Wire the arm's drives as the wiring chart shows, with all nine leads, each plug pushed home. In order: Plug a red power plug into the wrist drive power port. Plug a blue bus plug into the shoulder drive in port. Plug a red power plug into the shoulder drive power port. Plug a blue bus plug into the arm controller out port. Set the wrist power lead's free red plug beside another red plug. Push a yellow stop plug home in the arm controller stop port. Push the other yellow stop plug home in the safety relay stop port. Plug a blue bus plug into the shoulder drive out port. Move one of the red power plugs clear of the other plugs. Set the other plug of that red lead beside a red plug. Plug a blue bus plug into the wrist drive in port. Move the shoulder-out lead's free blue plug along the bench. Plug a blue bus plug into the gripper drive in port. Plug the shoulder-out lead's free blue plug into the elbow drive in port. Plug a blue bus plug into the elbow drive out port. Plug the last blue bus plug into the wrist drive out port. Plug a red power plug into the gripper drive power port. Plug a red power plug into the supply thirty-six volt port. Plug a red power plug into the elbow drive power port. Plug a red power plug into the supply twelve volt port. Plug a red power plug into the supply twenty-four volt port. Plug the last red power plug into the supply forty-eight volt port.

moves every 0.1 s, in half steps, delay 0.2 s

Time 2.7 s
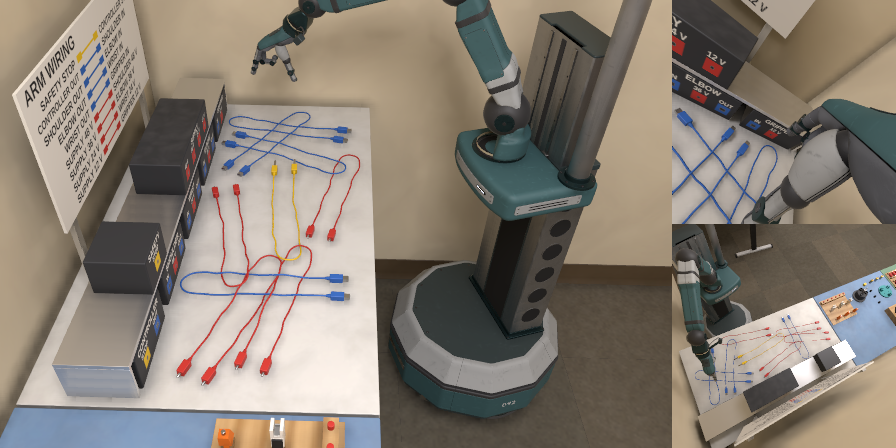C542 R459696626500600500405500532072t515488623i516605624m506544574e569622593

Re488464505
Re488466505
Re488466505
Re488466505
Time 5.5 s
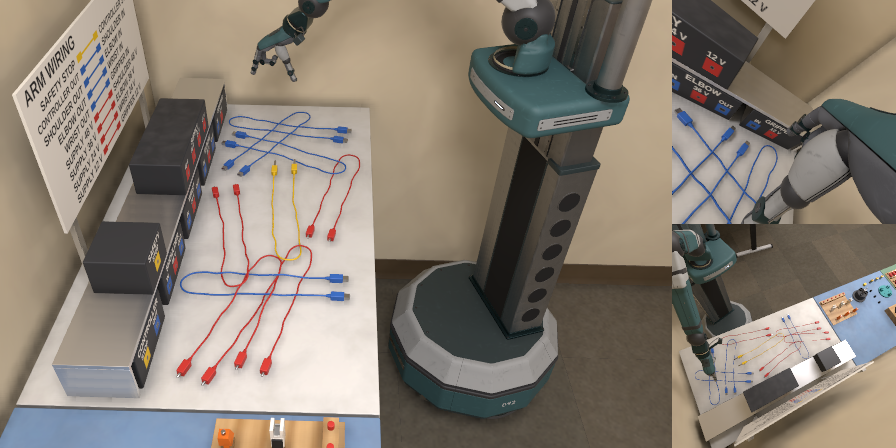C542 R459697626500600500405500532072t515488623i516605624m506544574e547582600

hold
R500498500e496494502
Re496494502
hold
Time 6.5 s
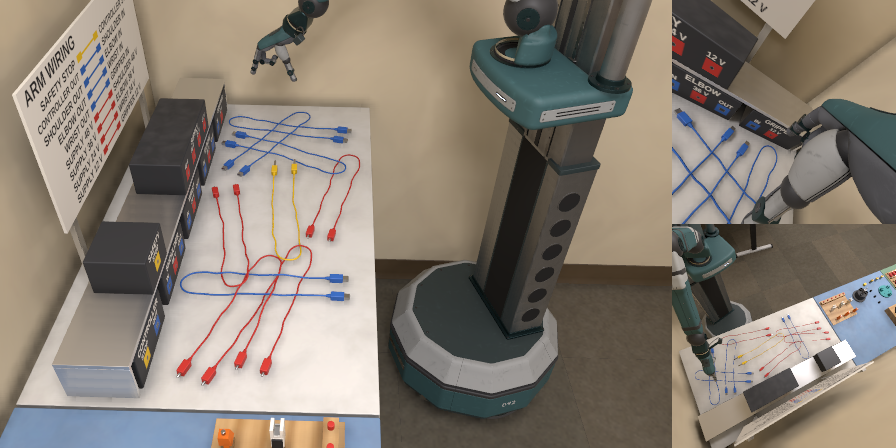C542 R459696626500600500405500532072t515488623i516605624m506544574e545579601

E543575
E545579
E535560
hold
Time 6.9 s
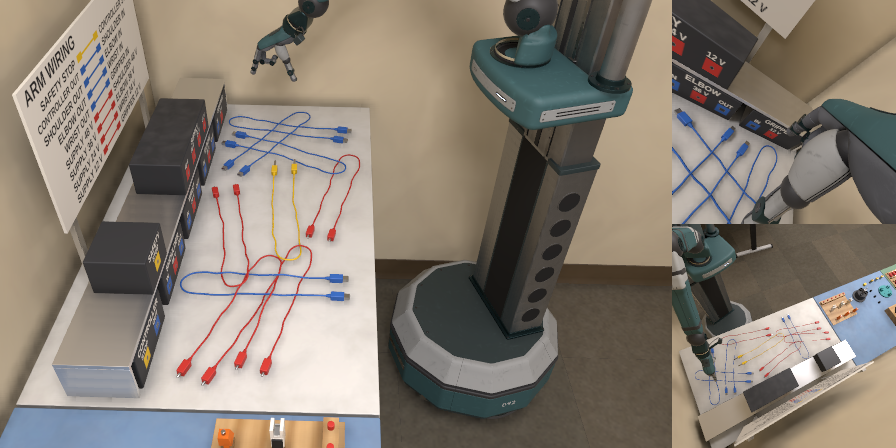C542 R459696626500600500405500532072t515488623i516605624m506544574e545579601

hold
hold
hold
hold
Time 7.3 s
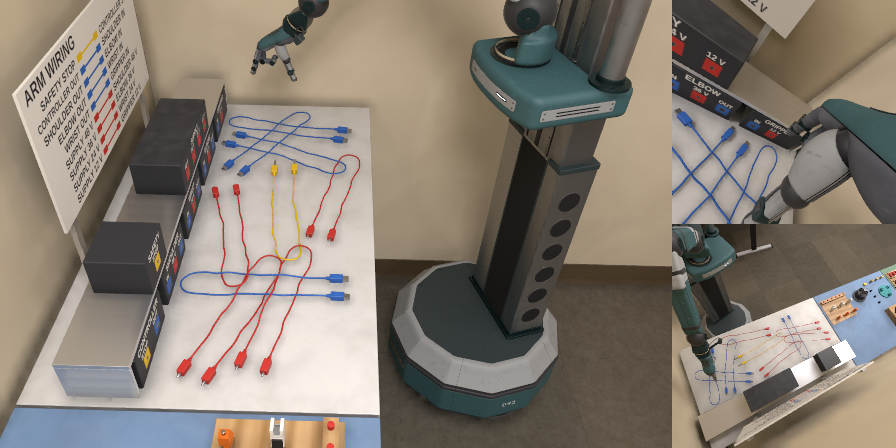C542 R459696626500600500405500532072t515488623i516605624m506544574e545579601

hold
R519518497493512507500t500502501i500498501
R540538492486524512500t500512501i499489501
R550548490483528516500i499489501
R548548491483528518500t500512501i500486501
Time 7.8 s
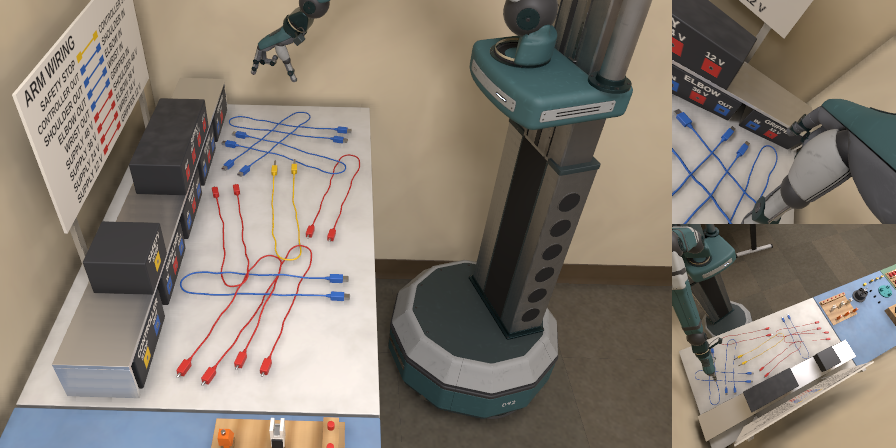C542 R461698625498600498406499535071t515488623i516605624m506544574e545579601

R550548492483530518500t500508499i500488500
R550548490481530517500t500506499i500488500
R550550490481528517500t500509500i500489500
R548550489481526517500t500511500i500488500
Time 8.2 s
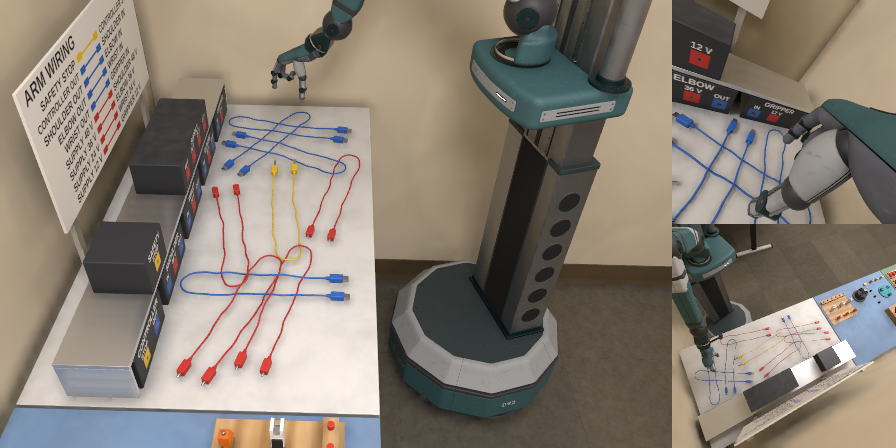C542 R470708623485598487416494554049t515502625i515588626m506544574e544581603

R546548491481526515500t500510500i500488500
R540540492484522514500t500509500i500495500
R525524496491514509500t500509500i500495500
R510508500497504504500t500501500i500498500
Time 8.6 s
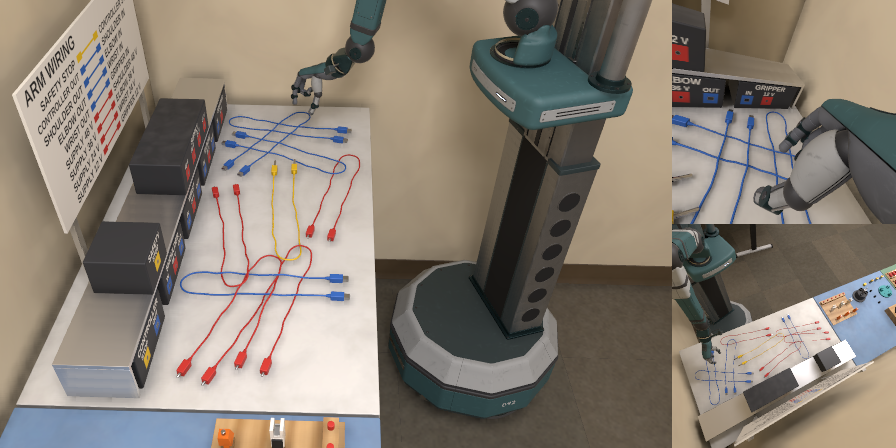C542 R480718621470593478430494571031t515513625i515574626m506543574e540587606

Rt500508498i501487497m500500499
R500500500t500504500i500499500m500500501
Rt501512498i501490498m500500499 B500500501
Rt500501500i499505501m500500501 B503500508
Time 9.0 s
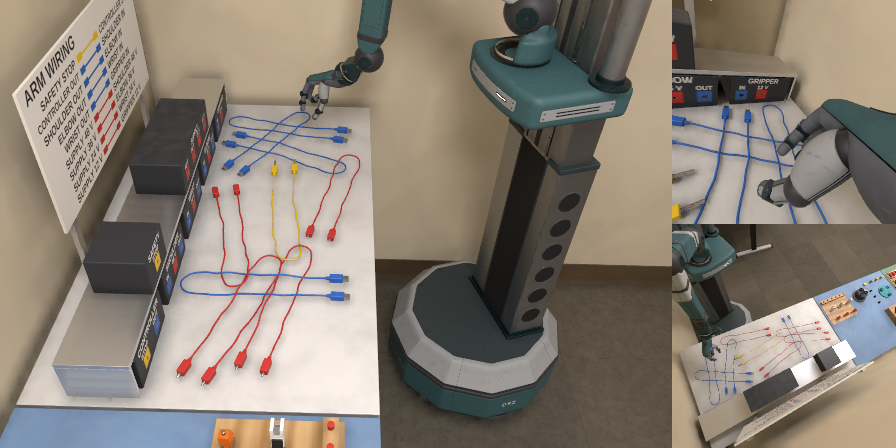C542 R483721620464590477434494575021t515520624i515568625m506543574e539590607

B507500521
R498500498 B512500536
B516501549
R498500498 B520501560
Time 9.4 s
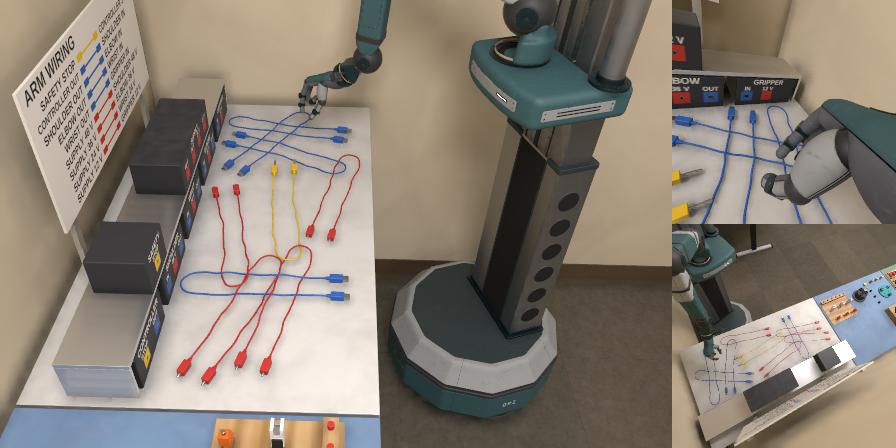C542 R481721616465590476432494573014t516526624i515567625m506543574e537590604

B522501568
B524502573
R501500498 B525502576
R501500498 B525502572
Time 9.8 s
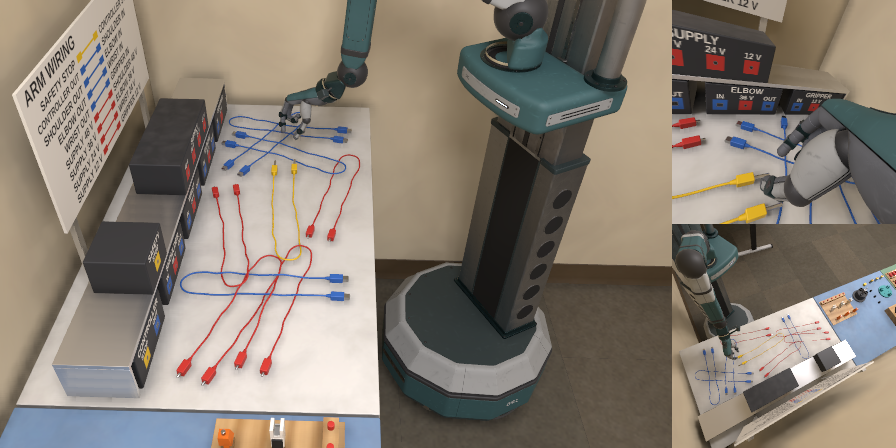C542 R470721589470590470421494561017t515524624i515569625m506543575e527590587

B523501567
B520501558
B516501549
B511501536
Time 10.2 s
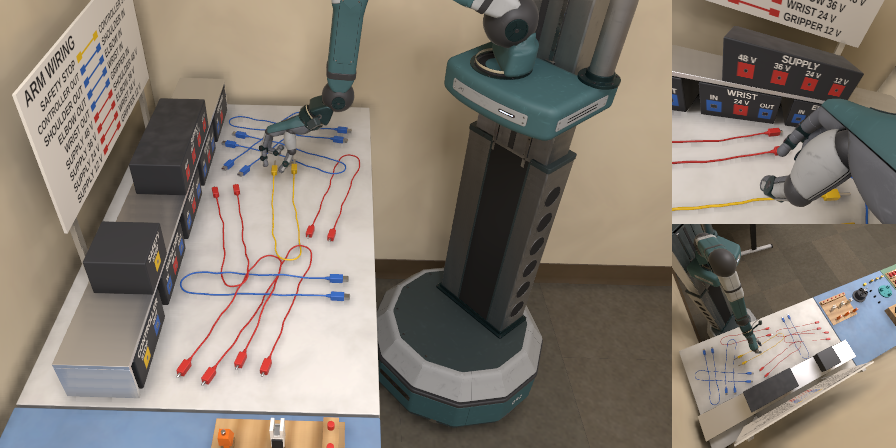C542 R463721552477591464410494542017t515524624i515569625m506543575e519590562

R500500503 B507500521
B505500508
R500500503 B510500507
B522501514
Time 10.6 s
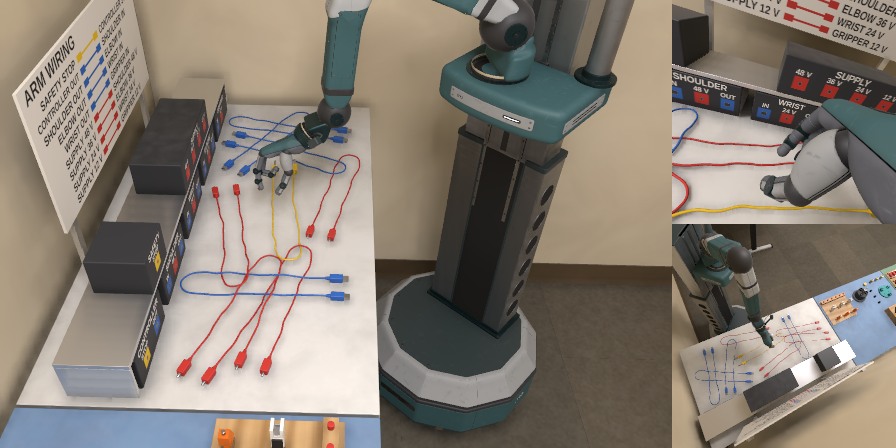C542 R463721532481591462405494532017t515524624i515569625m506543575e517590549

B536501522
R495502493 B547501528
B556502534
B561502539
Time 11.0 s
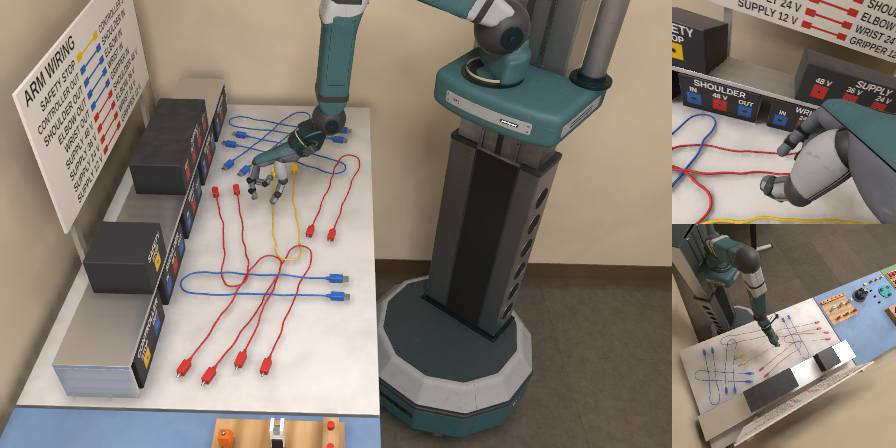C542 R459721521482590461404494528017t515524624i515569625m506543575e512590539

R501500499 B563502539
B563502539
B559502538
B551502533
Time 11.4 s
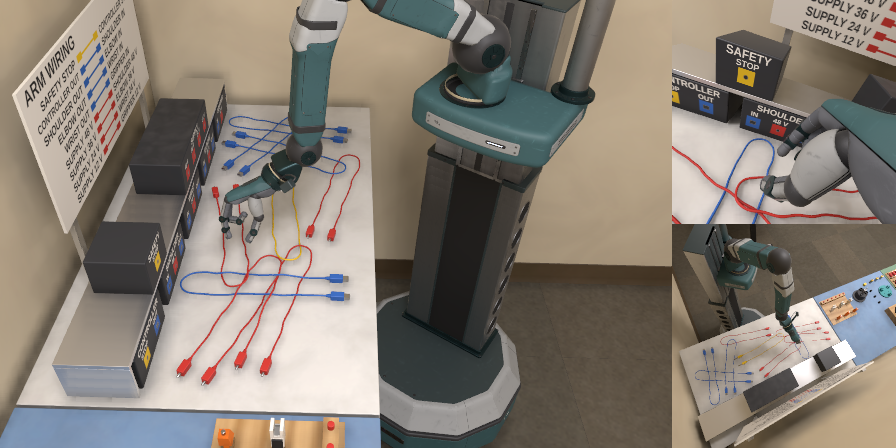C542 R448721486487591460402494518017t515524624i515569625m506543575e500590511

B541501526
B530501518
R500498503 B516501510
hold
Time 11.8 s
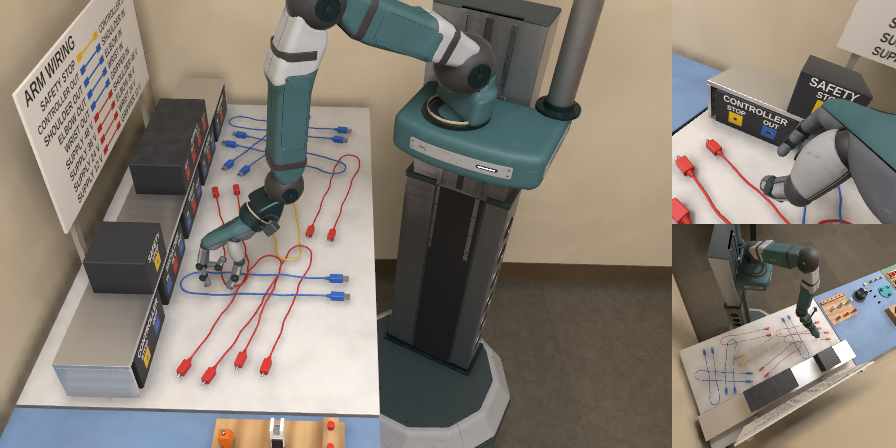C542 R443721454491591459400494508017t515524624i515569625m506543575e492590484

hold
hold
hold
hold
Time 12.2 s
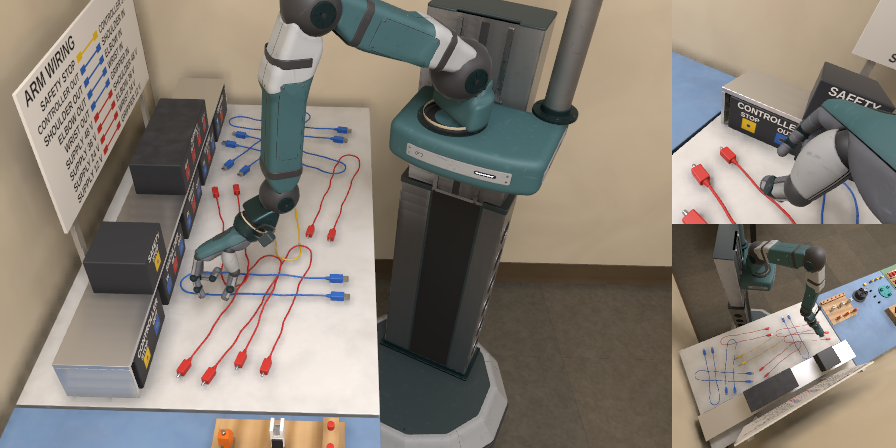C542 R442721449492591458400494506017t515524624i515569625m506543575e490590480

R501500502
hold
hold
hold
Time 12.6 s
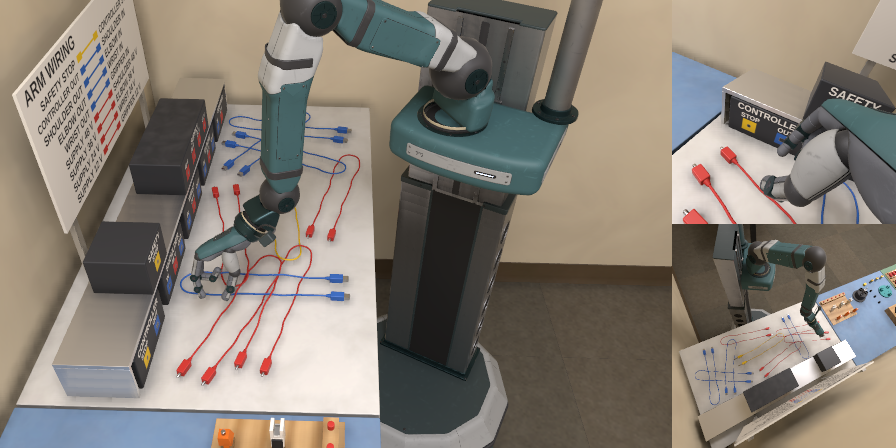C542 R442721449492591458400494506017t515524624i515569625m506543575e491590479

B500500500 E492500
E469500
E436500
E403500
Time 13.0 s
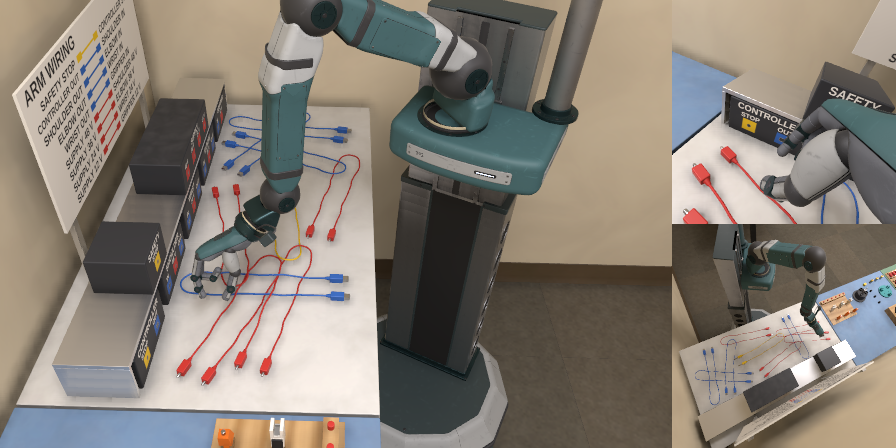C542 R442721449492591458400494506017t515524624i515569625m506543575e491590479

E380500
E371500
E379500
E403500
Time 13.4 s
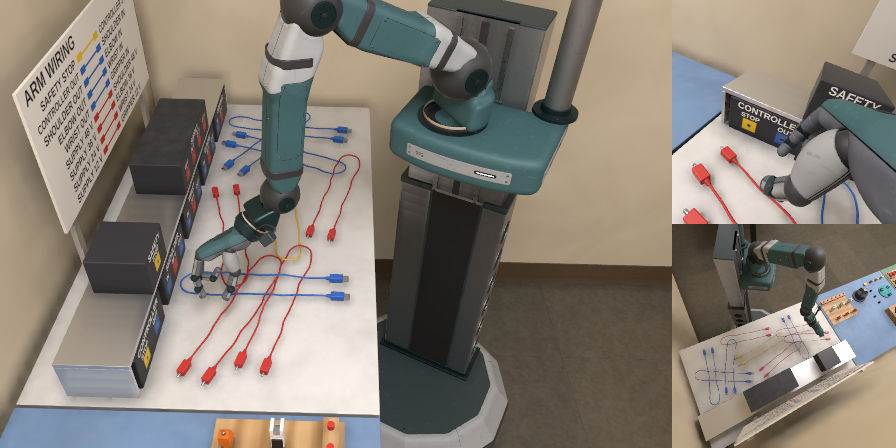C542 R442721449492591458400494506017t515524624i515569625m506543575e491590479

E439500
hold
hold
hold
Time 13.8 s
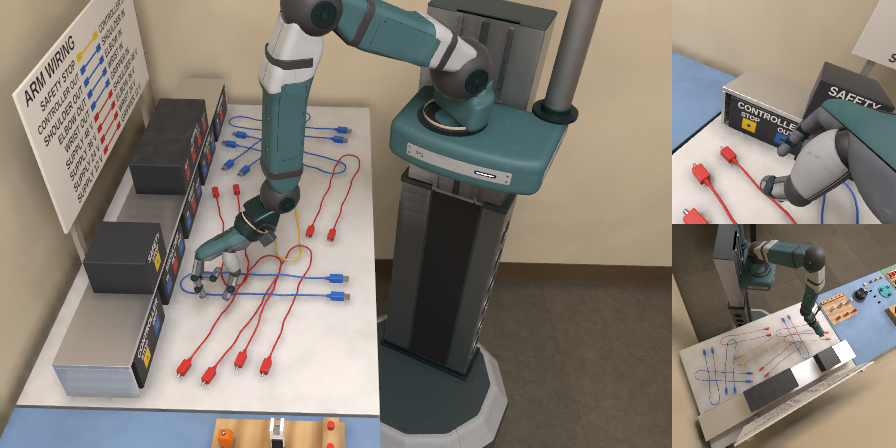C542 R442721449492591458400494506017t515524624i515569625m506543575e491590479

hold
hold
hold
R491518495490508501500
R479534488478518500500
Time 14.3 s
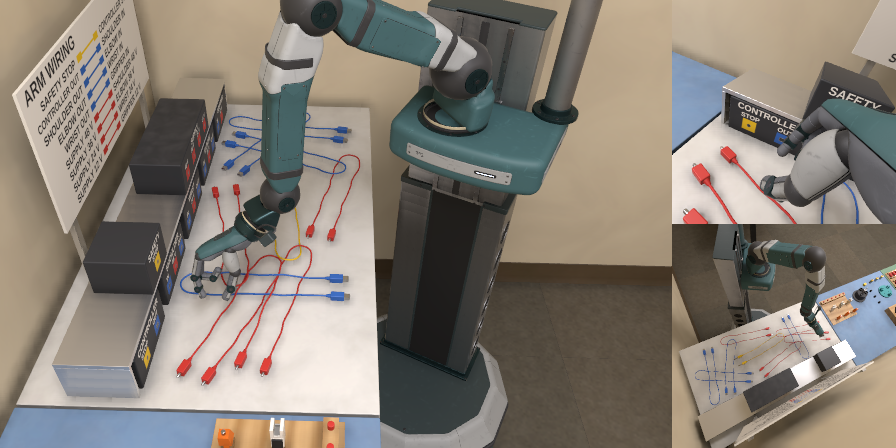C542 R442721449492591458400494506017t515524624i515569625m506543575e491590479

R473544485474522499500
R473544485472520499500
R477542487474520501500
R479536490476518501500
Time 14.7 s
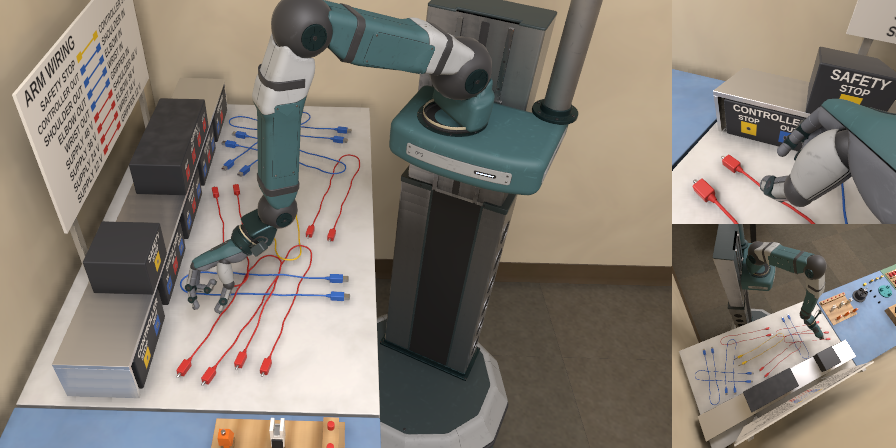C542 R438728446487584447402496519017t515524624i515569625m506543575e487598478

R487522494484510500500
R494508497494504499500
hold
hold
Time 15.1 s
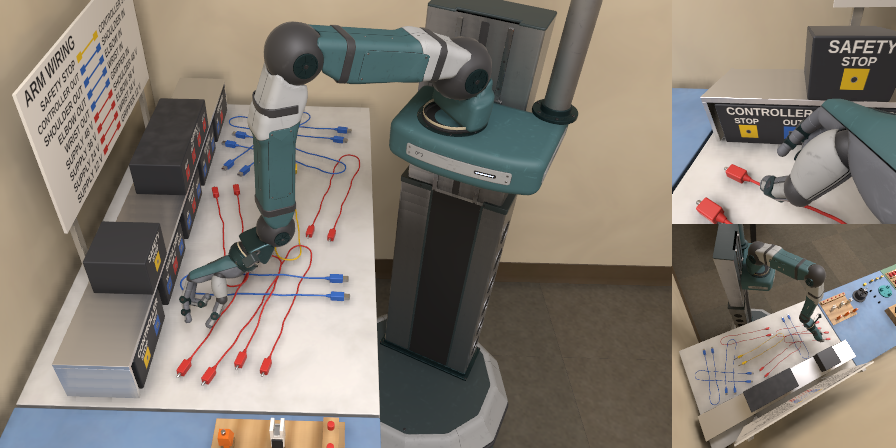C542 R434734443481575437404500529017t515524624i515569625m506543575e484609476

hold
hold
R492512481498498502500
R482524460496496502500
R479532449496494502500
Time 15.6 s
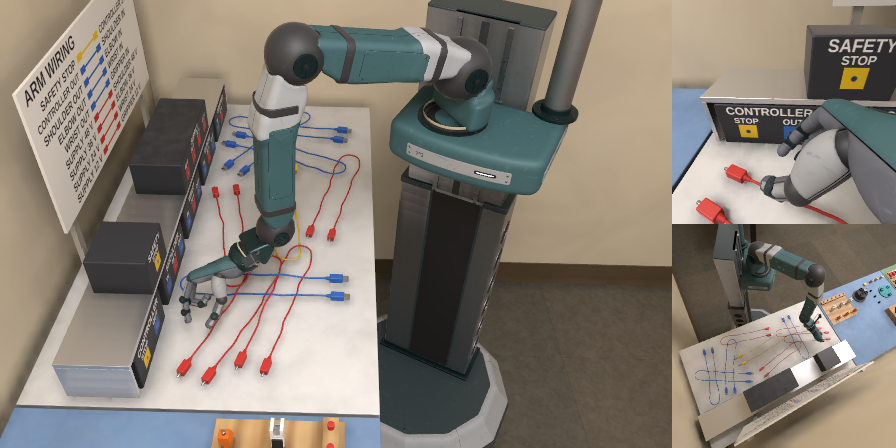C542 R434734443481575437404500529017t515524624i515569625m506543575e484609476

R479532449496494502500
R483536458496496502500
R485542468496498502500
R492540483
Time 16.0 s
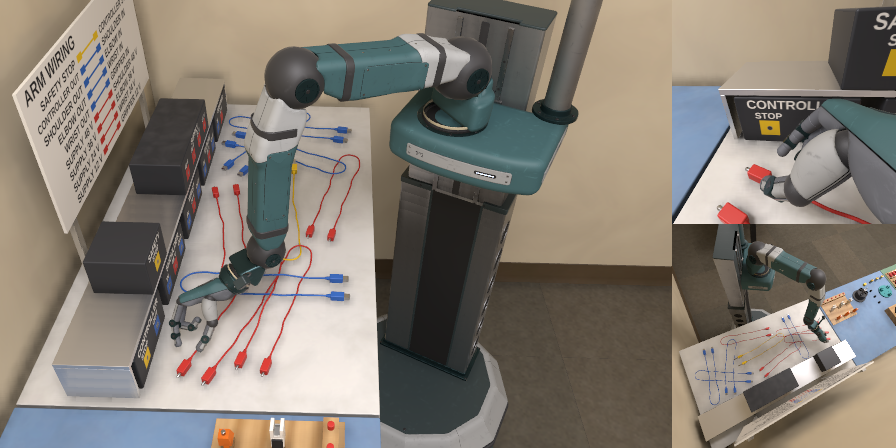C542 R430741432483573434403500525017t515524624i515569625m506543575e484617471

R499532494
R500518500
hold
hold
